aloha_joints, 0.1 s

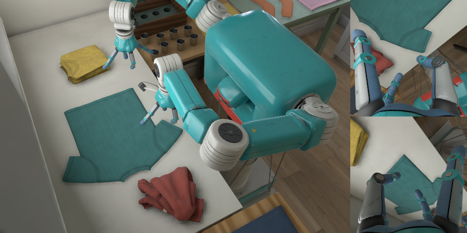R joints 114 88 -98 122 112 -82 -37, 379 -320 976, 0 0 -100, 0 100 0, 45, tips 0 -31 123, 95 0 110, 0 28 123, -95 0 110. L joints 107 25 -73 99 -75 89 6, 355 -32 964, 1 0 -100, 0 -100 0, 45, tips 0 31 124, 94 0 110, 0 -28 123, -97 0 108. Torso joints 355. Base. Camera 644 559 1799, -29 -54 -79, -89 46 1
[1.873, 0.433, -1.281, 1.721, -1.315, 1.545, 0.109, 0.36, 0.000, 0.031, 0.124, 0.094, 0.000, 0.110, 0.000, -0.028, 0.123, -0.097, 0.000, 0.108, 1.982, 1.530, -1.715, 2.136, 1.952, -1.428, -0.651, 0.36, 0.000, -0.031, 0.123, 0.095, 0.000, 0.110, 0.000, 0.028, 0.123, -0.095, 0.000, 0.110, 0.355, 0.000, 0.000, 0.000]

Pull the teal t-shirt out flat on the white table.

[1.862, 0.381, -1.303, 1.722, -1.344, 1.513, 0.151, 0.27, 0.000, 0.028, 0.124, 0.097, 0.000, 0.107, 0.000, -0.028, 0.122, -0.096, 0.000, 0.108, 1.925, 1.540, -1.732, 2.166, 1.895, -1.375, -0.646, 0.25, 0.000, -0.028, 0.122, 0.097, 0.000, 0.108, 0.000, 0.025, 0.122, -0.097, 0.000, 0.108, 0.355, 0.000, 0.000, 0.000]
